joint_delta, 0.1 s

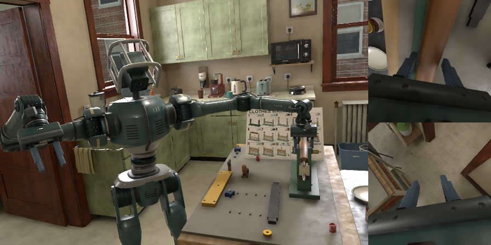R joints 107 72 -78 96 -88 78 10, 531 -386 387, 62 17 -76, 26 -97 0, 45. L joints 99 77 -103 56 -86 88 -67, 411 657 157, 0 1 -100, -71 -70 0, 55. Torso joints 490. Base. Camera 1396 -335 655, -90 37 -23, 40 91 -10

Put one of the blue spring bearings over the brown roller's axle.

L533496517493481546498501 B500500500
